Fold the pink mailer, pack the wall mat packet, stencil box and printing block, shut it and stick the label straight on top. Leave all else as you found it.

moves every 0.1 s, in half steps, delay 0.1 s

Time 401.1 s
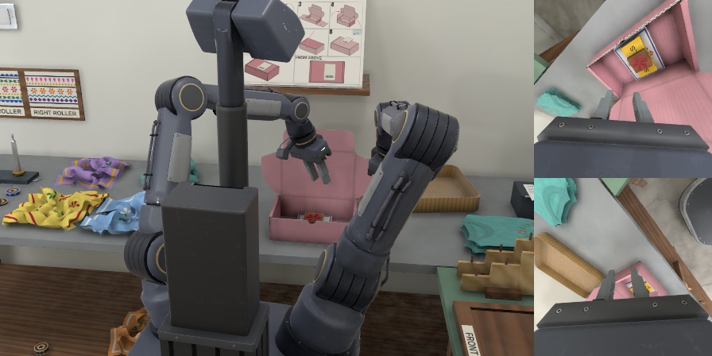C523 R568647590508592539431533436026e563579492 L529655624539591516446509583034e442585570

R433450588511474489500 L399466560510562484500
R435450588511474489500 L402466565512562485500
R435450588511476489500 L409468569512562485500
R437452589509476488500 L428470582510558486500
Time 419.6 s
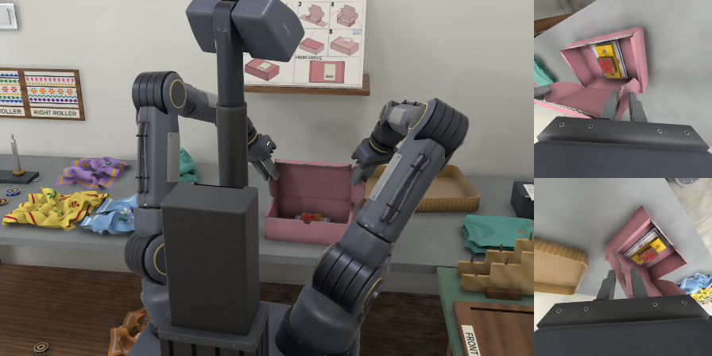C523 R559658622468588535418493443026e579588525 L501659632548586517421534551020e441579557

hold
R499498498500500500497 L499498498500500500497
R499498498
R499498498500500500497 L498498499500500500497
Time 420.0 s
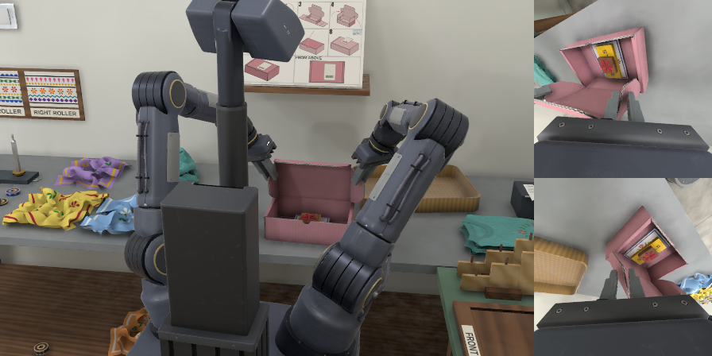C523 R559658622468588535418493443019e579588525 L501659632548586517421534551014e441579557

hold
R498498499500500500497
hold
R499498498501500498497
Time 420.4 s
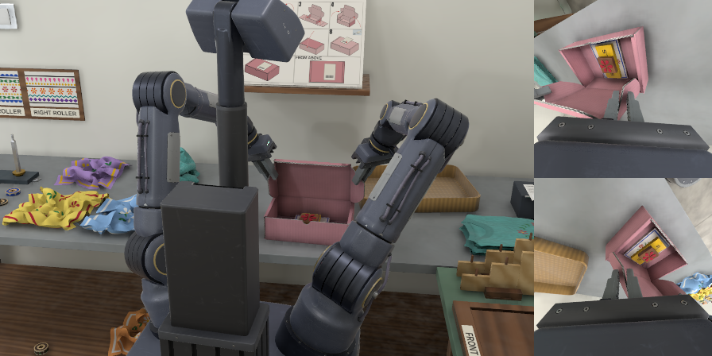C523 R559658622468588535418493443011e579588525 L501659632548586517421534551013e441579557

hold
R501498498
R501498498500500500497
hold
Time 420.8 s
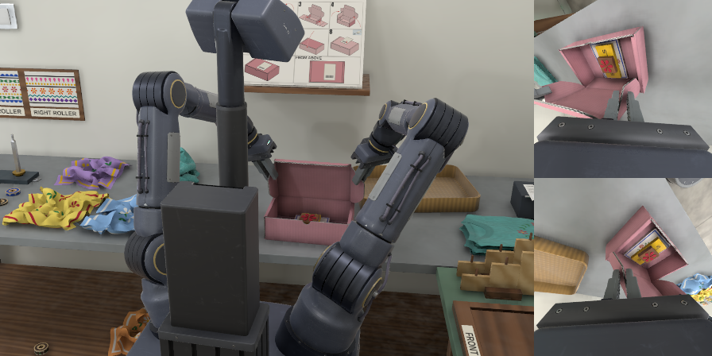C523 R558658622469588535418494443009e579588525 L501659632548586517421534551013e441579557

R499498498499504504500
R495500497493524513500 L501500498495492497500
R487502494484542523500 L503500497489484495500
R483502493478548527500 L503500497487482494500
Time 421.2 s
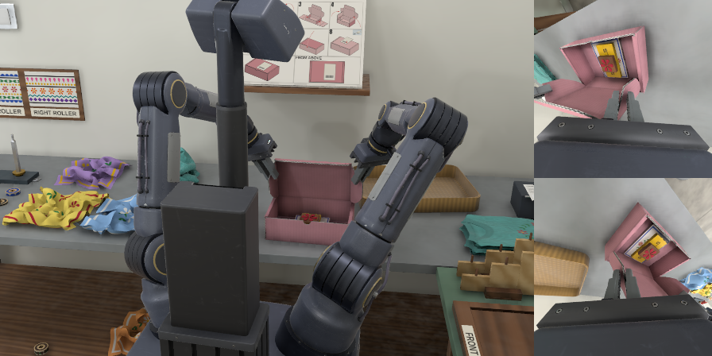C523 R557658622468587536411485456009e578587524 L502659632548586517419536546013e441579557

R483502495476548527500 L504500499487484494500
R482500497476548527500 L504498501486484496500
R483500502474546526508 L504498501486484498500
R482498504474546526500 L505498503486484496500
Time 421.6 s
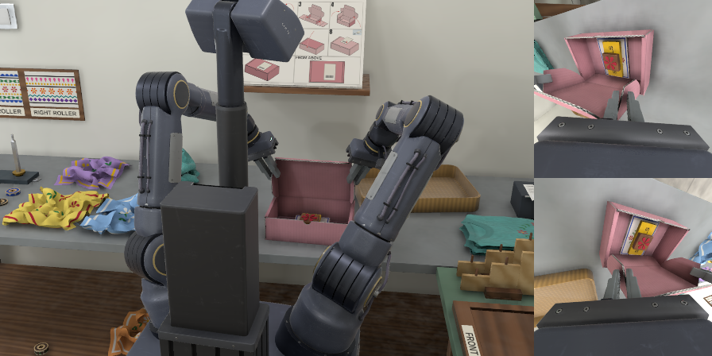C523 R554658622465587535407465492011e576587525 L503658633548586515415542533014e443579558

R482500504480544522500 L506500502491484496500
R484514490499526512500 L499512487507490498500
R485530469519506499508 L494528469523500498500
R487540461532498488500 L492540461536504497500
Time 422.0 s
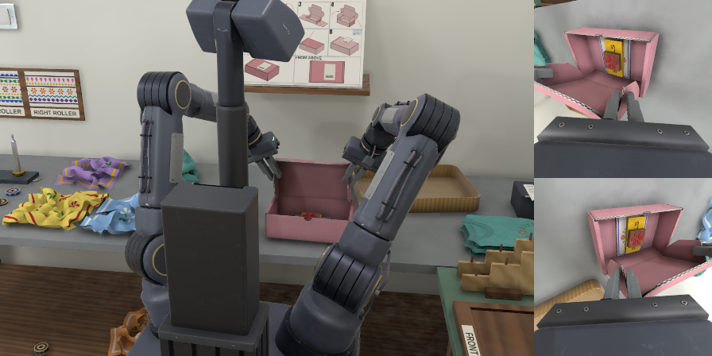C523 R551661619467584544409460508011e575585521 L503662629549584525414541532013e441578554

R486544465535496485500 L493544465540502498500
R489550470538496483500 L494550469541502501500
R492552475536496481500 L495552474541504503497
R495550478535494476508 L493550480542506507500
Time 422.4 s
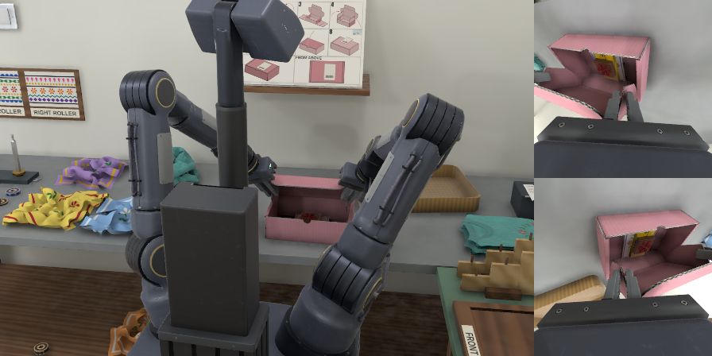C523 R550670614476574563405470498010e573583513 L501670624549574546415530543012e435577550

R498542485530490473500 L493544488539510510500
R498526491518490480500 L496526493527510509496
R497508497506492491500 L499508498509506504508
R499498498502496499508 L501500496500504500508
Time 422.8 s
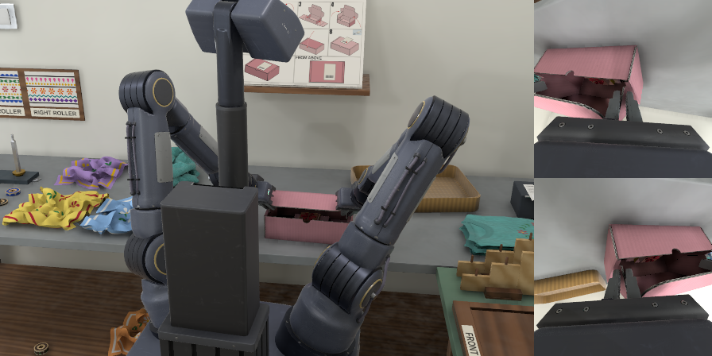C523 R551676612481567572402484489009e576584514 L500676623547567557416515552010e435578554

hold
R498498499500500500500
hold
L501498498500500500500
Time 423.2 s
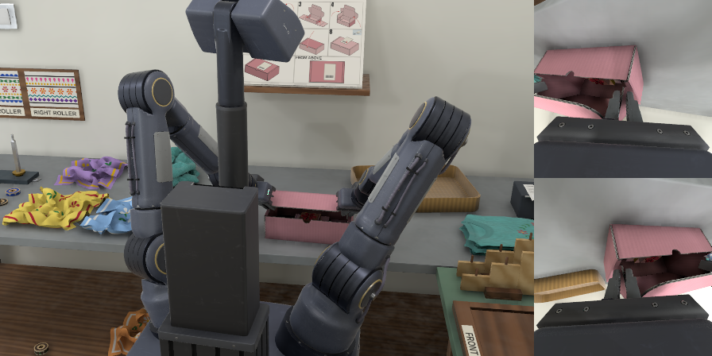C523 R551676611482567572402485489009e576584513 L500676623548567557416516552010e434578555

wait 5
R496498499
hold
hold
hold
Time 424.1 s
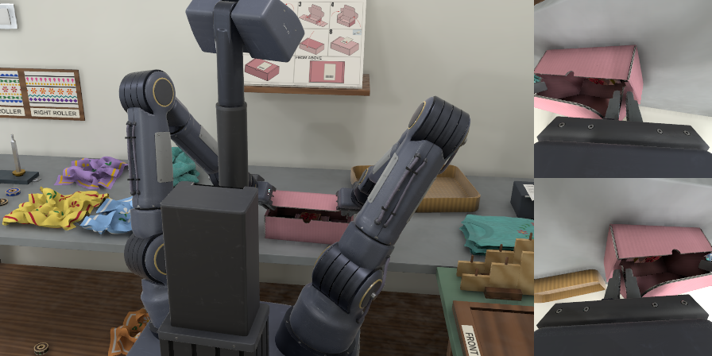C523 R551676611482567572402485489009e576584513 L500676623547567557416515552010e435578554

L496500499500502500512
L494500498
L494500498
R496500499 L492496498
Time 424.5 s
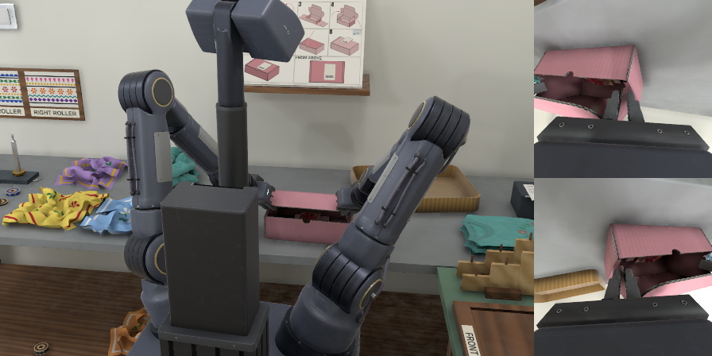C523 R551676612482567572402485489009e576584513 L499677623548567557416515552022e434578554

L488486491
L480476480
L478470475
L478470475
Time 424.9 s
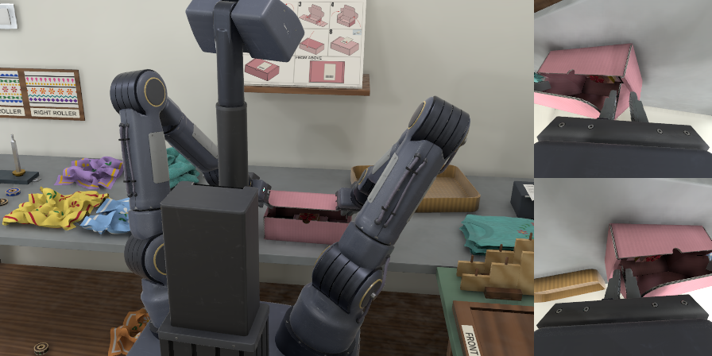C523 R550676612482567572402485489009e576584513 L496673620548567557416515553022e430576548

L481470478499504504500
R502500499500500500508 L484468483499510510500
L488466482499514512500
L486468484499512512500
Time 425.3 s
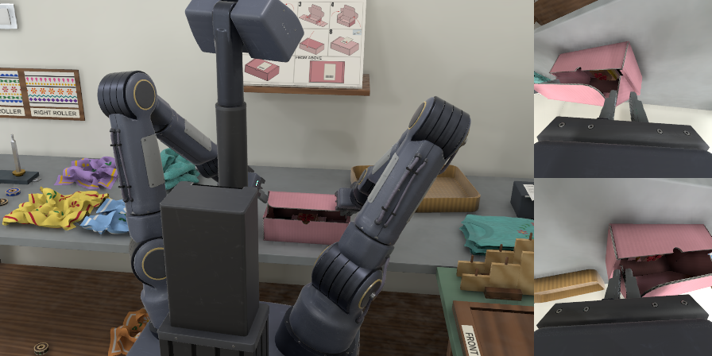C523 R550676612481567572402485488008e576584513 L493666616548570553419511558022e428574537

L488468484498516516500
L498466491497526526500e499498479
L507464498497536536500e516498496
L514468504496538540500e538496506
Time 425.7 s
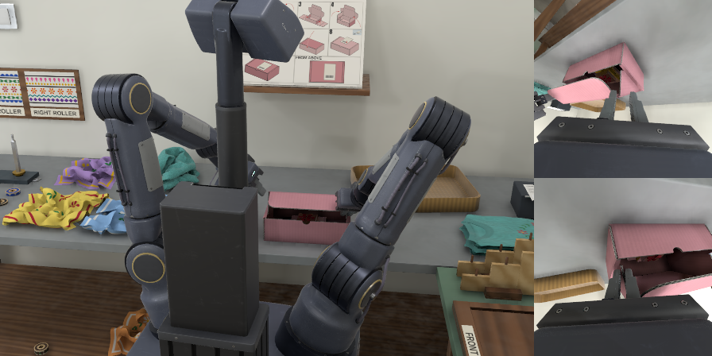C523 R550676612481567572402485489008e576584513 L492659614543579543430499572022e429574532

L519472505496540538500e555498512
L523476506494542538500
L528480505494544538540
L532484504493544535540
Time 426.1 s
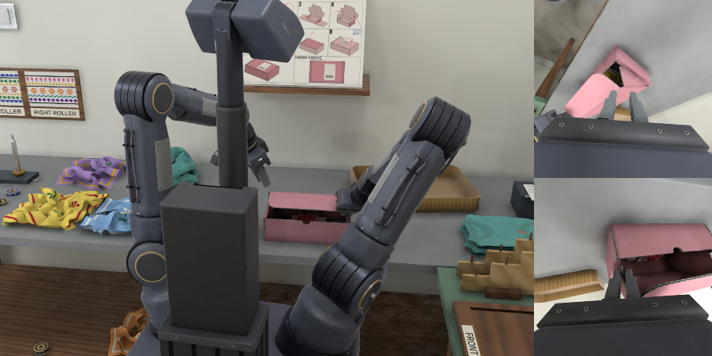C523 R550676612481567572402485489008e576584513 L497654615529591529458486589022e441574536

L539490502493544535540
L548496500489546532540
L556506498488546530540
L567518497487546527530
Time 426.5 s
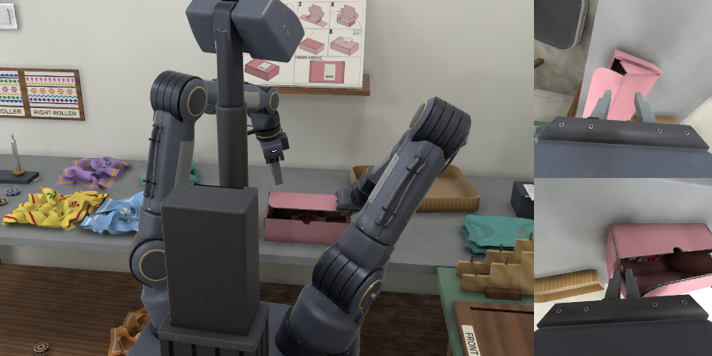C523 R550676611481567572402485489008e576584513 L509654616511599512498488599061e458577544

L574532493485544525500
L573544490487532517500e583544537
R498500499 L558546491493520511500
L533528494497510503500
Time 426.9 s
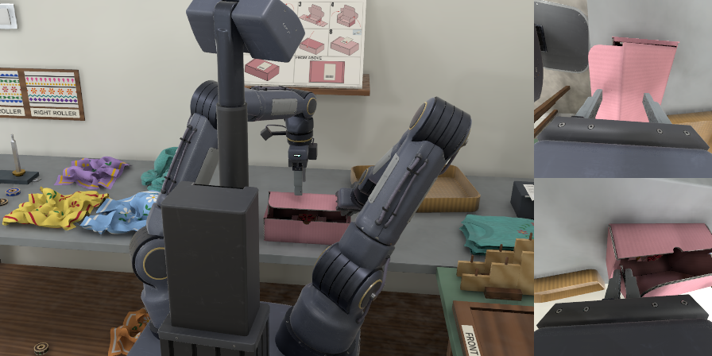C523 R550676611481567572402484489008e576584513 L522662615501600504520496598070e475586552

L509508496
L498498499501500498500
hold
L496498499
hold
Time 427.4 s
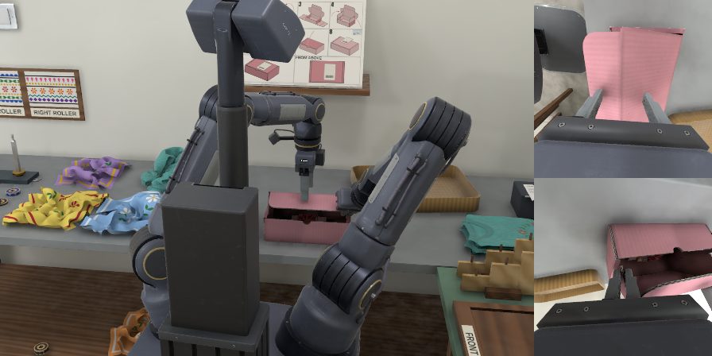C523 R550676611481567572402484489008e576584513 L524663614501600503521497598070e476587552

hold
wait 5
R498500499500500500490 L495502497498496499500
R498500499500500500512 L494506492496492501500
R500500500 L494508490496490501500
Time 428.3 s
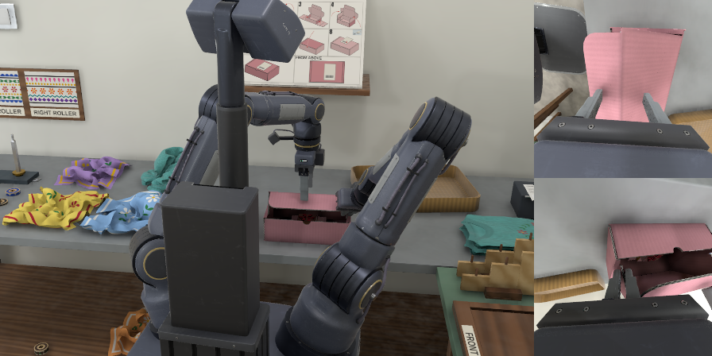C523 R550676611481567572402484489008e576584513 L523663614501600502519498598070e476587553

R502500499 L496508491496492501500
R503500497 L496504493
R503498495 L497500497500498500500
R506488485
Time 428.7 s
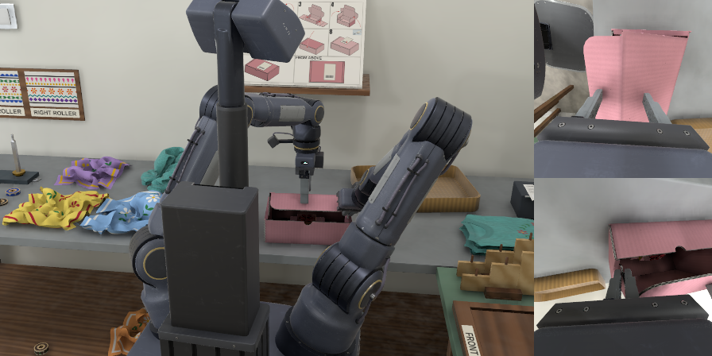C523 R551676611482566572402485489006e577584512 L523665613500600500515500599071e476587553

R507476475 L498500499
R506468469
R508468469498498499506
R517470476495490495500
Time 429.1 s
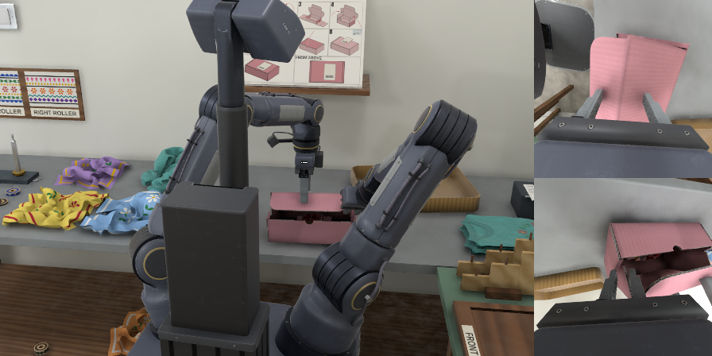C523 R554671605481567572402485488026e576583503 L523664613500600500514500599071e476587553

R524470481494480492500
R527472482492474492500
R527474491490466491500
R526480505487454486500
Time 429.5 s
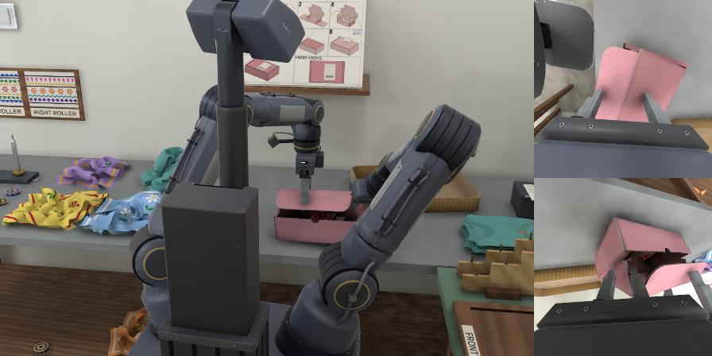C523 R558666602474572565404489474026e577584497 L523664613501600500514500599071e476587552

R523490516484444483500
R517502523484440481500
R506510524488440482500
R498514524492436483500
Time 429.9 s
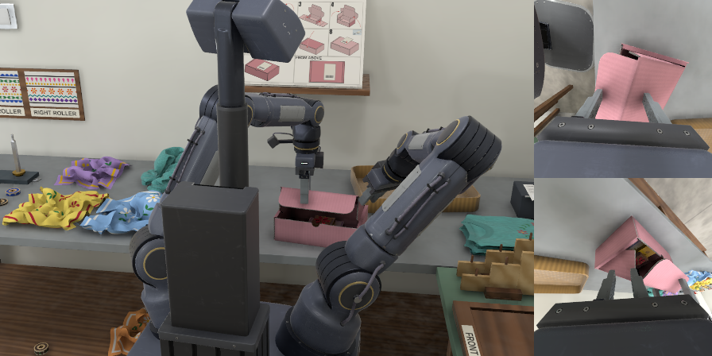C523 R563665606461581543421495438026e592595508 L523665613500600500514500599071e476587552

R489518524495436486500
R483520524497436489500
R479524525499436489500
R476526527503436490500
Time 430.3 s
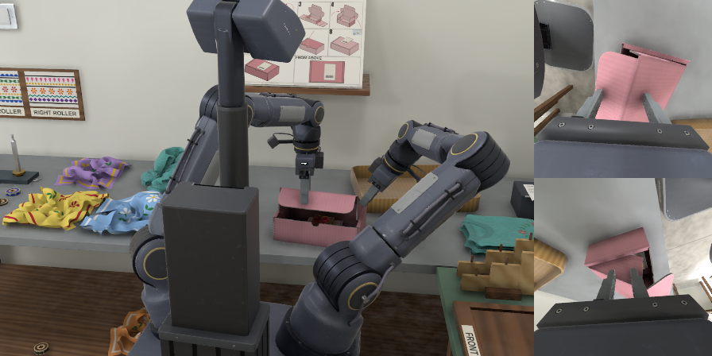C523 R561669612454587519458498409026e600608526 L523665613500600500514500599071e476587552

R478522521502450492500
R485510509501476496500
R494498500502494501500
R497496497502500501500
